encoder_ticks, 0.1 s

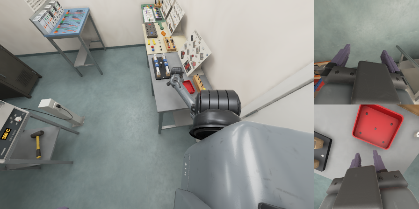R joints -15 17 53 96 37 -95 37, 124 -721 940, -19 -29 -94, -83 56 0, 39. L joints 29 -2 14 75 -32 -106 20, 579 275 968, 0 0 -100, 0 -100 0, 94. Torso joints 557. Base. Head -77 60. Camera 174 -65 1673, 11 -49 -87, -98 -22 0
1876,2243,2654,3139,2466,966,2471,39,2382,2025,2203,2906,1689,842,2272,94,557,0,0,2048,1168,2733

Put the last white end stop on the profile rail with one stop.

1831,2186,2693,3188,2486,963,2470,39,2381,2025,2202,2907,1688,842,2272,94,557,0,0,2048,1169,2733
